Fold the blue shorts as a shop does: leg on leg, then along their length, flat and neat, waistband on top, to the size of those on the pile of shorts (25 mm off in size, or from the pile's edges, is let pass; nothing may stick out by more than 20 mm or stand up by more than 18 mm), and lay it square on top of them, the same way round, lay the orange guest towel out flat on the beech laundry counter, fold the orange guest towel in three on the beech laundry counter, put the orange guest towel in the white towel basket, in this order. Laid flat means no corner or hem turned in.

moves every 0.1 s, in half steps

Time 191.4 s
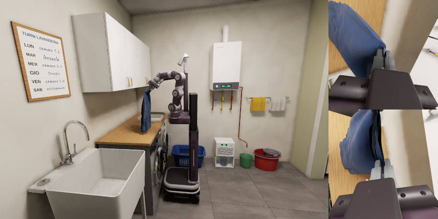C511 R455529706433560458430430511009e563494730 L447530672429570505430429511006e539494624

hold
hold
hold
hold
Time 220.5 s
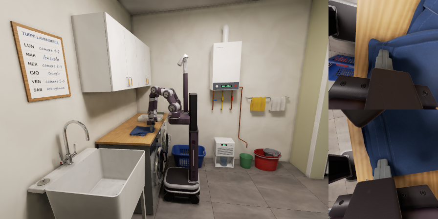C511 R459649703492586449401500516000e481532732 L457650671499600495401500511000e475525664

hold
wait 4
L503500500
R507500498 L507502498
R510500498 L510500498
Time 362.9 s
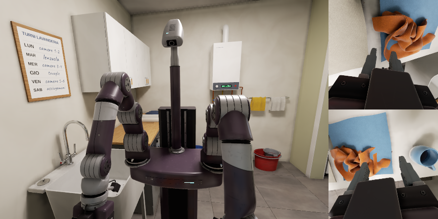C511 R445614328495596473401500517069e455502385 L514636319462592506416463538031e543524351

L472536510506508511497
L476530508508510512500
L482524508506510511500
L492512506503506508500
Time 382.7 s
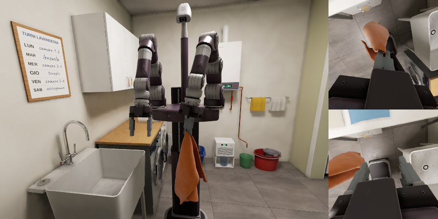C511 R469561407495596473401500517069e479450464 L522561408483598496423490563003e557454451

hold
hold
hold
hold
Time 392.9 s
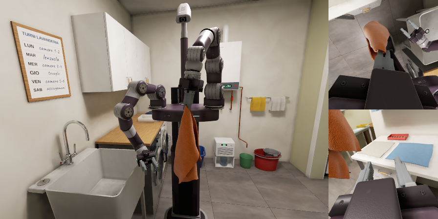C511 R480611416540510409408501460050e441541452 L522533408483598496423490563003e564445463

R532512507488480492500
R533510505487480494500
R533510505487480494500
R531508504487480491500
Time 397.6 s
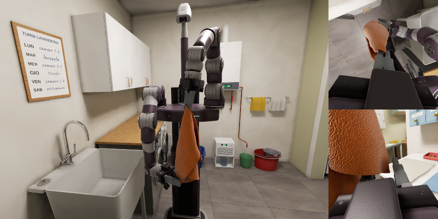C511 R515611395568483429428500431041e475552436 L522533408483598496423490563003e564445463

hold
R500498503500500500489
hold
hold
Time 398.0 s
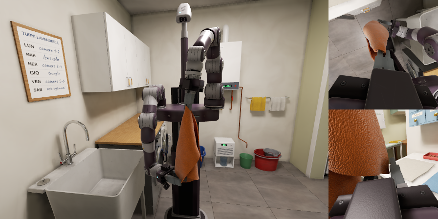C511 R515611395568484429428500431030e475552436 L522533408483598496423490563003e564445463

hold
R501498501500500500490
hold
hold
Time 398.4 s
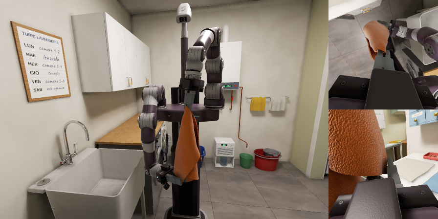C511 R515611395568484429428500431020e475552436 L522533408483598496423490563003e564445463

hold
R500498503500500500490
hold
hold
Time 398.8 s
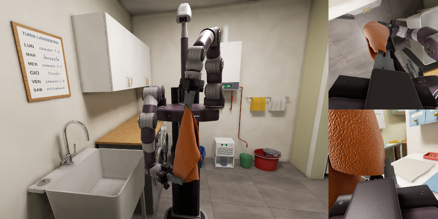C511 R515610395568484429428500431010e475551436 L522533408483598496423490563003e564445463

hold
R501498501500500500495
R501500501500500500495
hold
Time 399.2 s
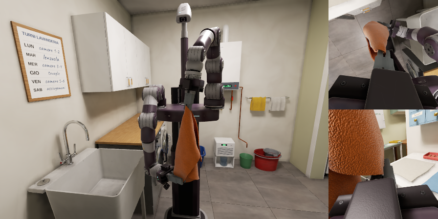C511 R515611395568484429428500431007e475552436 L522533408483598496423490563003e564445463

hold
hold
hold
hold
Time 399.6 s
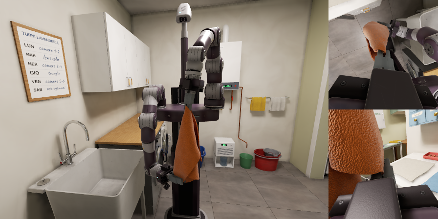C511 R515611395568484429428500431007e475552436 L522533408483598496423490563003e564445463

hold
hold
hold
hold
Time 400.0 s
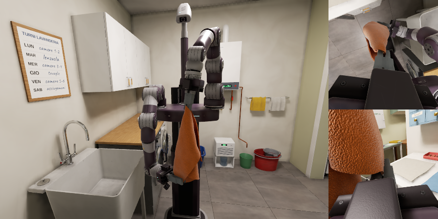C511 R515611395568484429428500431007e475552436 L522533408483598496423490563003e564445463

hold
hold
hold
hold
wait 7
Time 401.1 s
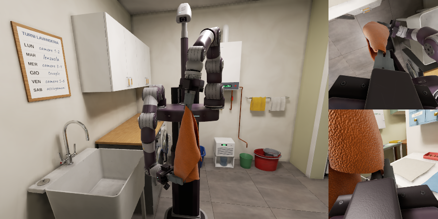C511 R515611395568484429428500431007e475552436 L522533408483598496423490563003e564445463

hold
hold
hold
hold
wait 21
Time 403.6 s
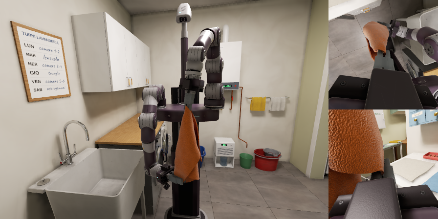C511 R515611395568484429428500431007e475552436 L522533408483598496423490563003e564445463

hold
hold
hold
hold
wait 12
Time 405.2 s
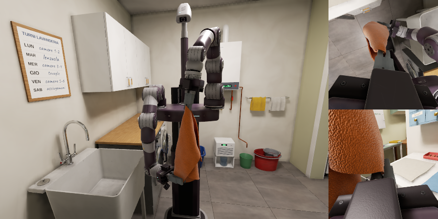C511 R515611395568484429428500431007e475552436 L522533408483598496423490563003e564445463

hold
hold
hold
hold
hold
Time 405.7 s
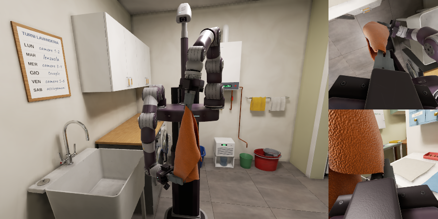C511 R515611395568484429428500431007e475552436 L522533408483598496423490563003e564445463

hold
hold
hold
hold
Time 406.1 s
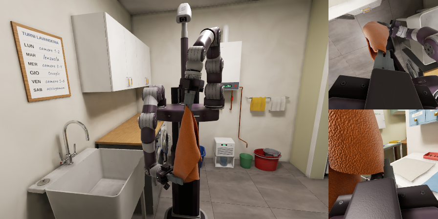C511 R515611395568484429428500431007e475552436 L522533408483598496423490563003e564445463

hold
hold
hold
hold
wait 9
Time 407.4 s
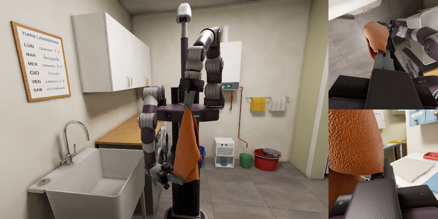C511 R515611395568484429428500431007e475552436 L522533408483598496423490563003e564445463

hold
hold
hold
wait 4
R488492505512506505500 L515506495496496499500
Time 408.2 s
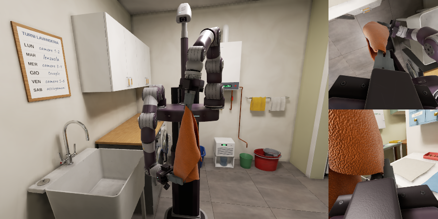C511 R515611395568484428427501431007e475552436 L522533408483598495423490563003e564445463

R474486509523512510500 L530514487493494499500
R468482512528514511500 L537516482493492499500
R471482517530514511500 L537516482491492498500
R476484518529512513500 L536516484491492498500
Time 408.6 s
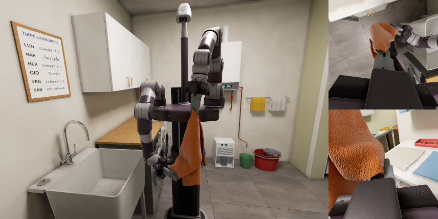C511 R509608398561506421421508440007e472538433 L529537404484598490419493559003e566445463

R477484520528510514500 L535516485491492498500
R479482521526508516500 L533516487491492498500
R479480521526508516500 L533516487491492498500
R475478516524508518500e493426493 L533516487491494498500e504502498
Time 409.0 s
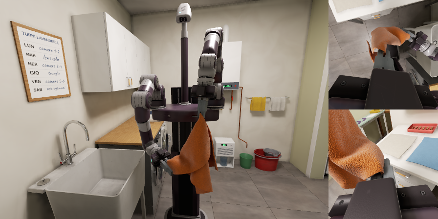C511 R504604402554527420416509446007e469523432 L536541400486598484416497554003e568446462

R475478510521508519500 L532516488490494499500
R473474500518508519500 L532516488490492499500
R470472489515508519500 L531516490490492499500
R466470481513508522500 L529516491493492499500
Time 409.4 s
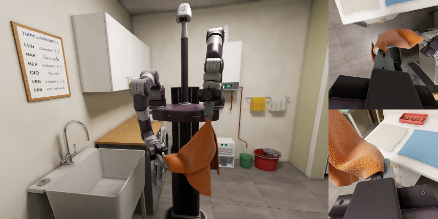C511 R498599401545544422412504452007e469508432 L542545397487596477414500550003e569446462

R463468475511510523500 L532514491493492499500
R462466474514512523500 L532514491491492498500
R462466477516514525500 L532516491490490499500
R462466482517516523500 L532516494490488499500
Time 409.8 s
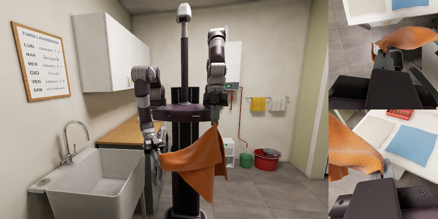C511 R490593396530558424409493459007e471492435 L549549395489595471411503545003e570447461

R465464488518518522500 L532516494492488500500
R473460494520518520500 L531514495492488500500
R479458500521518519500 L529514494492488500500
R486458506522518514500 L527514494490488502500
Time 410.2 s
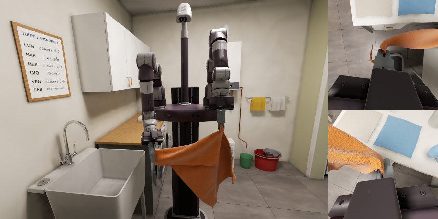C511 R485585395513571431406486468007e477477441 L555552393491593464407505537003e572448460

R494458513523516510500 L524514497490490502500
R502458518523514507500 L521512497490490502500
R507460522520512505500 L515510498492492503500
R514462523519508503500 L511510497492494503500
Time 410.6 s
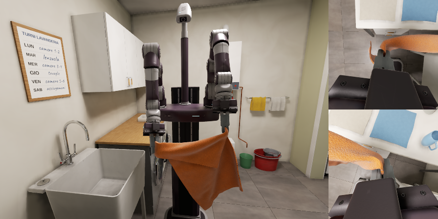C511 R485577398503581442404486475007e483464449 L558555392491590458405505531003e572449459

R517464523517504502500 L508510497493494502500
R518466519517498502500 L504510498493494502500
R518464516514494505500 L501512499493496502500
R518462510512488508500 L500518503496496502500
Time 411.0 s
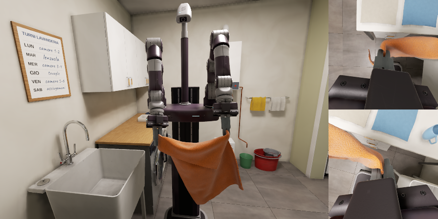C511 R489570402502587451405486471007e486456457 L559558391491588454404504528003e572450457

R517460508510484506500 L502524507499496501500
R517458502509480508500 L500526508499496501500
R517456499506478511500e507474522 L499528510e498508490
R515462498505482510500 L499526510
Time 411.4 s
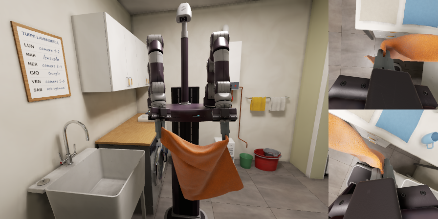C511 R492562402503590456412482457007e488451463 L559564393491588453404504526003e571453454

R516472501503484505500 L502520507500498500500
R516478501503486505500 L500516506501496501500
R511476502502486507500 L500518506500496503500
R510470501502484510500e501496511 L499522504497498503500e494512476
